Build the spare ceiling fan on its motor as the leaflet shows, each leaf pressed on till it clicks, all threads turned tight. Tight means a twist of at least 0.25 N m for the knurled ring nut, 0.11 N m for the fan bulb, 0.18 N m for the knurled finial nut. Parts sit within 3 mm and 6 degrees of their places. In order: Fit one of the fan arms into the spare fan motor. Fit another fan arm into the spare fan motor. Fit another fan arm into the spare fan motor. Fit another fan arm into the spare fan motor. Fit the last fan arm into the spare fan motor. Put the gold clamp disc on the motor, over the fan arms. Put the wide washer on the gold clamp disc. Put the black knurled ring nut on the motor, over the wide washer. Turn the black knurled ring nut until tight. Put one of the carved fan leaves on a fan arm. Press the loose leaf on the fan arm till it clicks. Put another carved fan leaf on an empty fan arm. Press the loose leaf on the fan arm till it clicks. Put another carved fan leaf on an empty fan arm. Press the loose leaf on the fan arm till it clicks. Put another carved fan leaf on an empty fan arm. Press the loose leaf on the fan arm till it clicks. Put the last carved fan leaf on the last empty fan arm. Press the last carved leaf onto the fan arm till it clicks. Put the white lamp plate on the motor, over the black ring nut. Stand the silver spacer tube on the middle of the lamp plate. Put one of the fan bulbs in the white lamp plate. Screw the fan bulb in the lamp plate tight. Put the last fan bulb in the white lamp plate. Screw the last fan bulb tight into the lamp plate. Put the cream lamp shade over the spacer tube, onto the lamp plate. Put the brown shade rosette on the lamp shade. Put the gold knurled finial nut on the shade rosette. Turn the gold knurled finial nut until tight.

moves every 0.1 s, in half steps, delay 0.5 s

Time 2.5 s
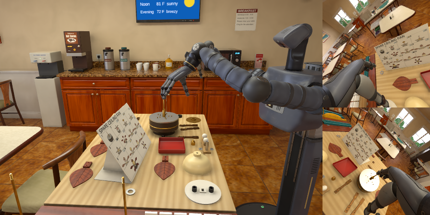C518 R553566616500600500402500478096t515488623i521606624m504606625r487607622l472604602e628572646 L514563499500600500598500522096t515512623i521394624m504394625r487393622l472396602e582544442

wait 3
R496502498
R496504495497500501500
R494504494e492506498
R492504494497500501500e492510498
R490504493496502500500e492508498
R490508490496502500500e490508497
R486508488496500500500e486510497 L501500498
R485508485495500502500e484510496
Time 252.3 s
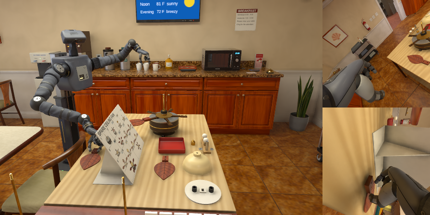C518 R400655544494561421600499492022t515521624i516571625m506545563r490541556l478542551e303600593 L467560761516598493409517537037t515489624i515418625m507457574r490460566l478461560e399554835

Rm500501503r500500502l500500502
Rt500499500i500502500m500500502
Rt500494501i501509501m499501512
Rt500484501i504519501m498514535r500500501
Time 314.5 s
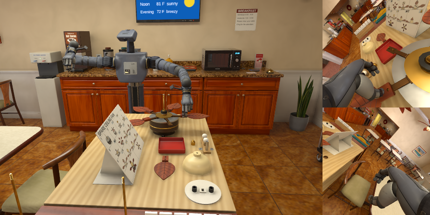C518 R331560675499598482493482402044t515517624i524576626m506577626r490541566l478539560e295550770 L539629610500600499506501600045t514484625i524424625m506423626r490460566l478461560e540572714

L505540498t504499500
L504532497t505499501
L504518497
L503504499
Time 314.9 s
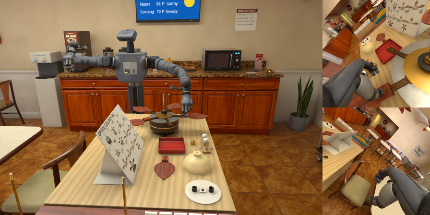C518 R330560676500598482493482402044t515517624i524576626m506577626r490541566l478539560e295550770 L538629610500600499506501600045t513483624i524424625m506423626r490460566l478461560e539573713

L501494498t504499501e511490508
L501488498e509486505
L500488500t501500500
Lt498501500
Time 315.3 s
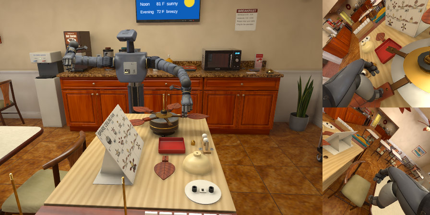C518 R331560676499598482493482402044t515517624i524576626m506577626r490541566l478539560e295551770 L538629611500600500506500600044t514483624i524424625m506423626r490460566l478461560e539573712

hold
hold
Lt499500500
hold
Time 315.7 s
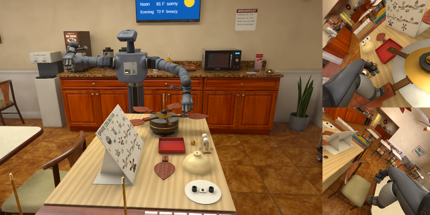C518 R331560675499598483493483402044t515517624i524576626m506577626r490541566l478539560e295551770 L539628610500600500506500600043t518482625i524424625m506423626r490460566l478461560e540571713

L494490511
L483476527
L470468552
L453474579
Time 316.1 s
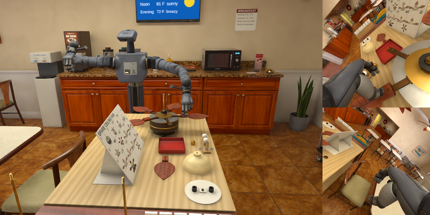C518 R331560675499598482493482402044t515517624i524576626m506577626r490541566l478539560e295551770 L539628610500600499506501600044t516483625i524424625m506423626r490460566l478461560e541571714

L443482599502500501500
L437486605
L437488605
L436490604
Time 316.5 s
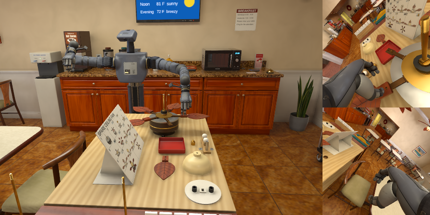C518 R331560675499598483493483402044t515517624i524576626m506577626r490541566l478539560e295551770 L536624614500600499506501600044t515483625i524424625m506423626r490460566l478461560e544569716

L435490606
L436490607
L442490596
L453492575e512490524
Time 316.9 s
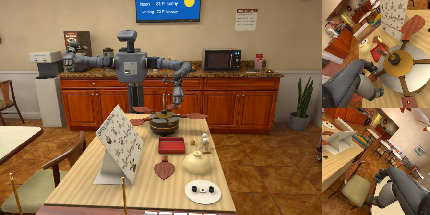C518 R331560675499598482493482402044t515517624i524576626m506577626r490541566l478539560e295551770 L524620635500600499506501600044t515483625i524424625m506423626r490460566l478461560e557566731

L470496548
L487500520
hold
hold
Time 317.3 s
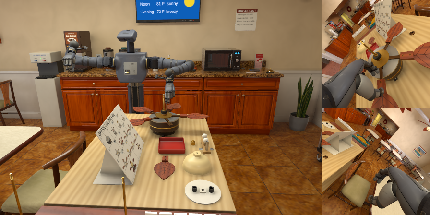C518 R331560675499598483493482402044t515517624i524576626m506577626r490541566l478539560e295551770 L510618658500600499506501600044t515483625i524424625m506423626r490460566l478461560e563565743

hold
B500500501
B500500505
B500500512
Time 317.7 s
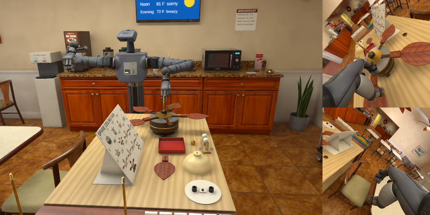C518 R331560675499598482493482402044t515517624i524576626m506577626r490541566l478539560e295551770 L505617666500600499506501600044t515483625i524424625m506423626r490460566l478461560e565564747

B500500520
B500500526
R503500499 L504500502 B500500532
R503500499 B500500538
B500500545
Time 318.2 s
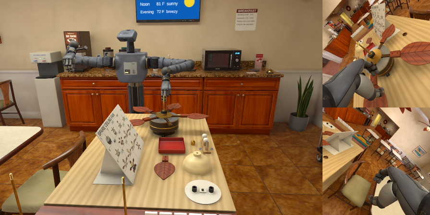C518 R332560675499598482493482402044t515517624i524576626m506577626r490541566l478539560e295551770 L505617667500600500506500600044t515483625i524424625m506423626r490460566l478461560e565564748

B500500550
B500500555
R503498499 L502500501 B500500560
B500500565
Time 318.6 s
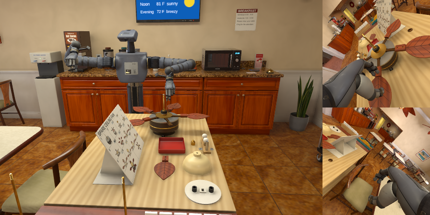C518 R341560668501598482500482402044t515517624i524576626m506577626r490541566l478539560e298551760 L515617672500600500498500600044t515483625i524424625m506423626r490460566l478461560e569564758

B500500569
B500500573
B500500576
B500500579
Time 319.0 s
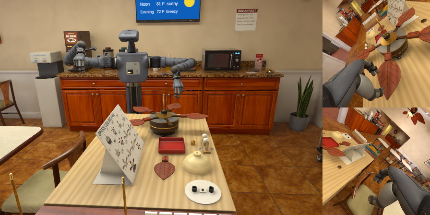C518 R362560655503598483515482403044t515517624i524576626m506577626r490541566l478539560e305551740 L533617686500600500484500599044t515483625i524424625m506423626r490460566l478461560e573564778

L501500503 B500500581
B500500583
B500500584
B500500585
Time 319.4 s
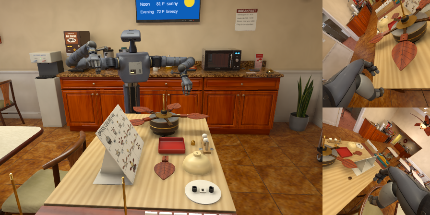C518 R393560644507598484535483408044t515517624i524576626m506577626r490541566l478539560e320550714 L554617709500600500464500593044t515483625i524424625m506423626r490460566l478461560e574564808

B500500585
B500500585
B500500584
B500500583
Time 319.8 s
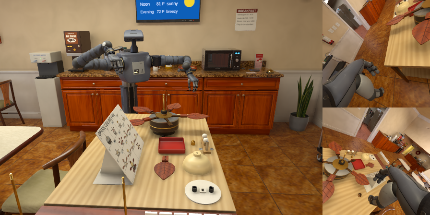C518 R431560638510598486556483419044t515517624i524576626m506577626r490541566l478539560e343550689 L572617741500600500442500582044t515483625i524424625m506423626r490460566l478461560e568563842

B500500580
B500500578
B500500575
B500500571
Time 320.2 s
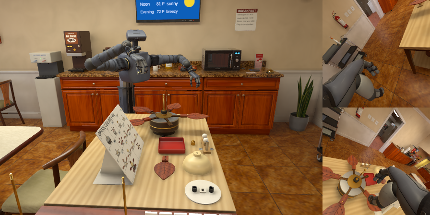C518 R472560643514598489575483436044t515517624i524576626m506577626r490541566l478539560e374550670 L582617778500600500423500564044t515483625i524424625m506423626r490460566l478461560e552563875

B500500567
B500500562
L499500497 B500500558
B500500552
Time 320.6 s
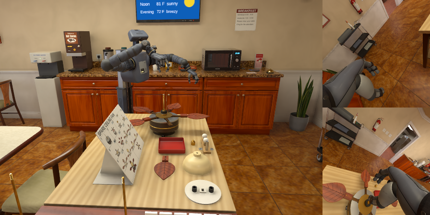C518 R509560657516598493588483456044t515517624i524576626m506577626r490541566l478539560e407550660 L582617815500600500410500544044t515483625i524424625m506423626r490460566l478461560e530563901

R498500499 B500500547
L500498500 B500500541
B500500535
L501498498 B500500529
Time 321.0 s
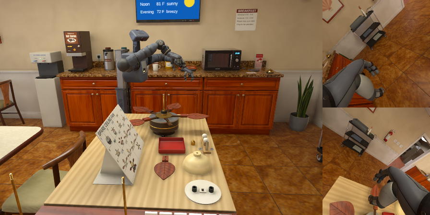C518 R536560676517598496595483475044t515517624i524576626m506577626r490541566l478539560e436550657 L576617845500600500403500524044t515483625i524424625m506423626r490460566l478461560e507563919

R499500497 L501500498 B500500522
B500500516
R497500496 L501500498 B500500509
B501500503
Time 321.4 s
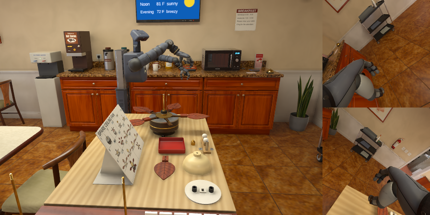C518 R552560692517598499598483489044t515517624i524576626m506577626r490541566l478539560e456550659 L567617865500600500401500510044t515483625i524424625m506423626r490460566l478461560e489564928

B505500500
B510500499
B517500499
B523500499
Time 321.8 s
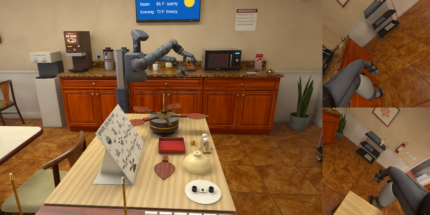C518 R559560701518598500598482496044t515517624i524576626m506577626r490541566l478539560e466550661 L563617874500600500400500503044t515483625i524424625m506423626r490460566l478461560e480564932

B530500500
B535500500
B541500500
B546500499
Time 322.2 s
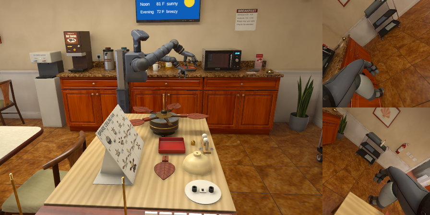C518 R561559701518598500598482496044t515517624i524576626m506577626r490541566l478539560e468551661 L564617875500600500400500502044t515483625i524424625m506423626r490460566l478461560e481564932

B551500499
B555500500
B559500500
B563500500
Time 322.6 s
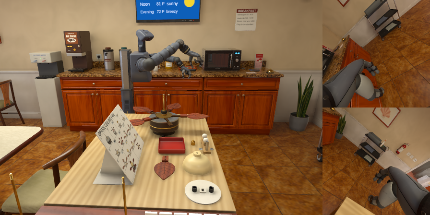C518 R574560700518598500598482496044t515517624i524576626m506577626r490541566l478539560e480551661 L576617874500600500400500502044t515483625i524424625m506423626r490460566l478461560e494564931

B566500499
B568500499
B570500500
B572500500
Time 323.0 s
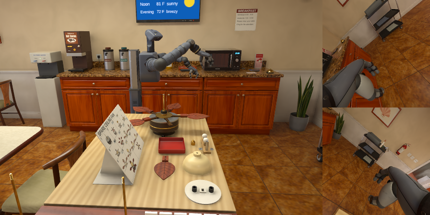C518 R595560699518598500598482496044t515517624i524576626m506577626r490541566l478539560e502551660 L598617874500600500400500503044t515483625i524424625m506423626r490460566l478461560e515564931

B573500500
B574500499
B574500499
B573500499
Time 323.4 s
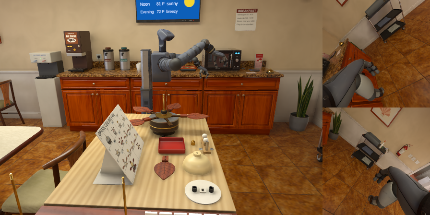C518 R624560698518598500598482496044t515517624i524576626m506577626r490541566l478539560e530551659 L627617872500600500400500503044t515483625i524424625m506423626r490460566l478461560e544564930

R500500500 B571500500
B569500500
B567500500
B565500500
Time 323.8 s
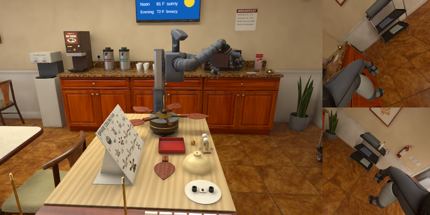C518 R655560697518598500598482496044t515517624i524576626m506577626r490541566l478539560e562551658 L658617871500600500400500503044t515483625i524424625m506423626r490460566l478461560e576564928

B561500500
B557500499
B553500499
B549500500
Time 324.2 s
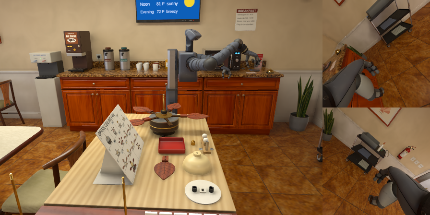C518 R687560696518598500598483496044t515517624i524576626m506577626r490541566l478539560e593551656 L690617870500600500400500503044t515483625i524424625m506423626r490460566l478461560e607564927

B543500500
B538500500
B532500500
B526500500
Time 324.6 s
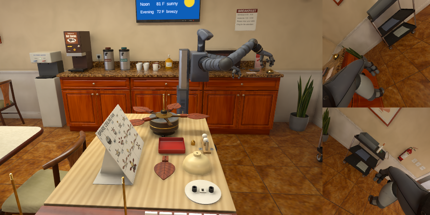C518 R714560694517598500598483496044t515517624i524576626m506577626r490541566l478539560e619551655 L717617868500600500400500503044t515483625i524424625m506423626r490460566l478461560e634564926

B520500500
B514500500
B508500500
B503500499
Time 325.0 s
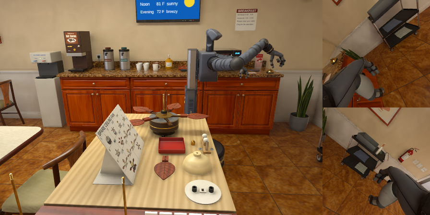C518 R733560694517598500598483496044t515517624i524576626m506577626r490541566l478539560e639551654 L736617868500600500400500503044t515483625i524424625m506423626r490460566l478461560e653564925

B503500495
B505500488
B509500481
B512500474
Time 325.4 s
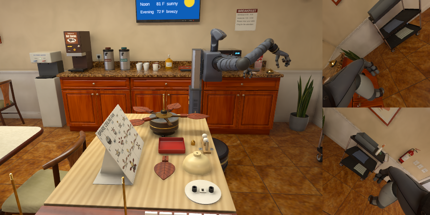C518 R742560693517598500598483496044t515517624i524576626m506577626r490541566l478539560e648551654 L746617867500600500400500503044t515483625i524424625m506423626r490460566l478461560e662564925

R502502496 L502502496 B515499468
B518499462
L499498497 B521499457
B524499452
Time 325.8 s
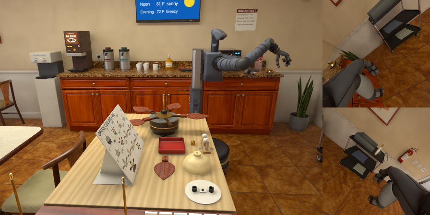C518 R741559691518598499598482494044t515517624i524576626m506577626r490541566l478539560e648551654 L748617865500600500400500505044t515483625i524424625m506423626r490460566l478461560e666564924

B526499446
R501502498 B528498441
L501500498 B531498436
B533498433
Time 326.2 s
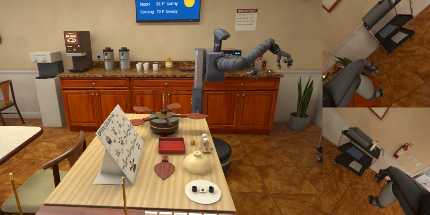C518 R738560679517598498597482485044t515517624i524576626m506577626r490541566l478539560e640551651 L761617852500600500401500514044t515483625i524424625m506423626r490460566l478461560e685564918

B535498430
R500500500 L501500498500502500500 B536497425
R498500499 B538497422
B539497420
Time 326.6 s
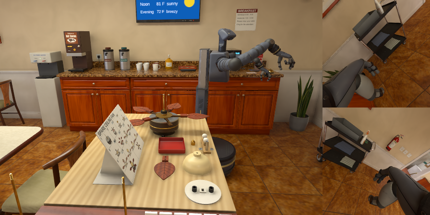C518 R730560660517598495594482469044t515517624i524576626m506577626r490541566l478539560e629551647 L780617826500600500405500530044t515483625i524424625m506423626r490460566l478461560e716564904

B540497419
B540496417
L498500499 B540496416
B541496417
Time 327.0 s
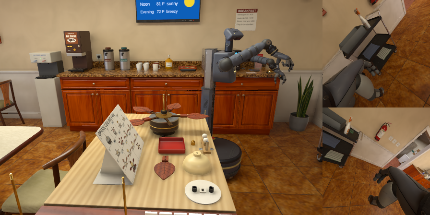C518 R714560636515598492585482450044t515517624i524576626m506577626r490541566l478539560e612551646 L799617788500600500413500550044t515483625i524424625m506423626r490460566l478461560e753564878

B541496418
B541496418
B540496419
B539496421
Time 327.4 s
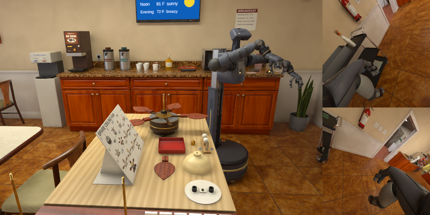C518 R689560614513598488570482431044t515517624i524576626m506577626r490541566l478539560e593551649 L809617740500600500429500570044t515483625i524424625m506423626r490460566l478461560e787564838

B538497423
B536497426
B535497428
B533497431
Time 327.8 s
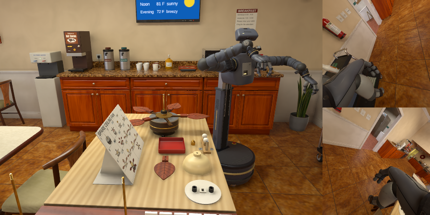C518 R659560598509598485550482415044t515517624i524576626m506577626r490541566l478539560e575551656 L807617689500600500449500586044t515483625i524424625m506423626r490460566l478461560e811564790

B531497437
B529497441
L501498503 B527498447
B524498453
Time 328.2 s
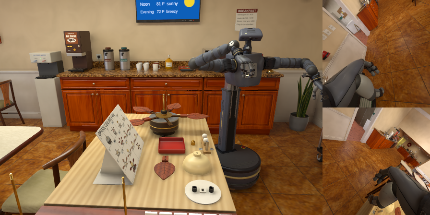C518 R628560591506598483528482406044t515517624i524576626m506577626r490541566l478539560e561551667 L794617644500600500471500596044t515483625i524424625m506423626r490460566l478461560e821564741

R502498501 B522498458
R502498501 B519498463
L501500503 B516499470
R502500501 B513499476
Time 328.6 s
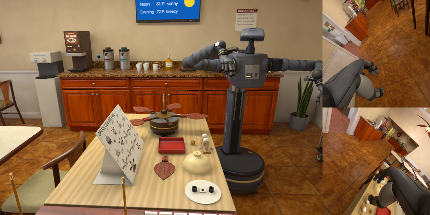C518 R601560591502598483508482402044t515517624i524576626m506577626r490541566l478539560e551551679 L774617609500600500491500600044t515483625i524424625m506423626r490460566l478461560e821564698

B510499481
B506499486
R503498499 L504498502500498500500 B503499491
R502498501 B503499495
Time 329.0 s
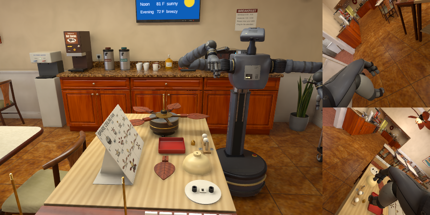C518 R583560594500598482494482402044t515517624i524576626m506577626r490541566l478539560e545551688 L756617587500600500505500600044t515483625i524424625m506423626r490460566l478461560e815564669

B508499498
B516499499
B526499502
B535499507
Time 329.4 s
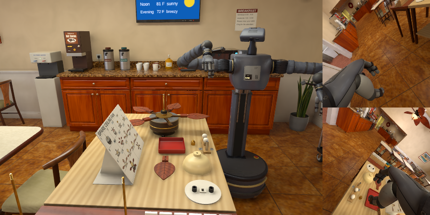C518 R575560595499598483489482402044t515517624i524576626m506577626r490541566l478539560e543551692 L748617579500600500511500599044t515483625i524424625m506423626r490460566l478461560e812564657

L498504495 B543500511
B550501512
B557501511
B562501508
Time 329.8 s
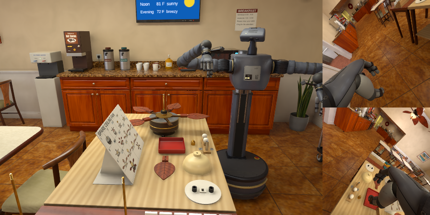C518 R573559594498598482487482403044t515517624i524576626m506577626r490541566l478539560e542551690 L746616575500600500512500599044t515483625i524424625m506423626r490460566l478461560e811564651

B565501507
B568502507
B569502507
B569502505
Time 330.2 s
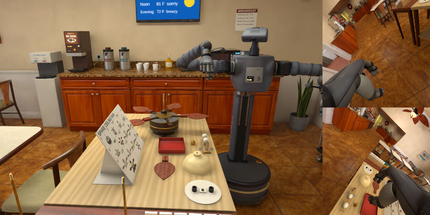C518 R570560576498598482487482403044t515517624i524576626m506577626r490541566l478539560e540551673 L743617556500600500512500599044t515483625i524424625m506423626r490460566l478461560e808564633

B567502503
B565502502
B561502500
B555502498
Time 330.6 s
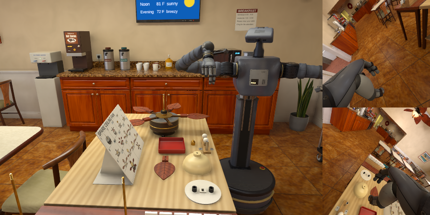C518 R567560547498598482487482402044t515517624i524576626m506577626r490541566l478539560e536551644 L740617529500600500512500599044t515483625i524424625m506423626r490460566l478461560e805564606

B548502497
B541501497
B533501497
B524501497
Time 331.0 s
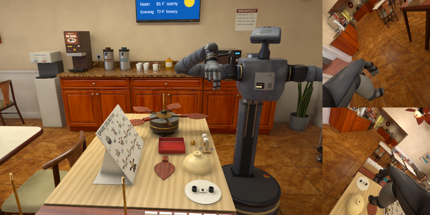C518 R565560517499598483488483402044t515517624i524576626m506577626r490541566l478539560e533551613 L738617500500600500511500599044t515483625i524424625m506423626r490460566l478461560e802564579

B514501498
B506501498
B501501496
B499501490
